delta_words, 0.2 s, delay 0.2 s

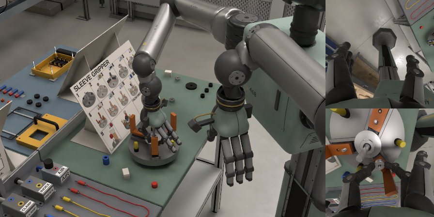R -38 1018 1209, 4 100 -1, 90 -4 -44, 19, tips 0 -19 144, 23 88 141, 0 17 146, -23 90 140. L 139 679 751, 0 100 0, -34 0 94, 126, tips 0 76 145, 23 -74 147, 0 -74 147, -23 -74 147. Base. Camera 1119, 0 59 81, 100 1 0

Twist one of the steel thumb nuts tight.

R right 0 cw 19 close 15t500512496i500499500m500482493r500494503 L right 0 B500500500
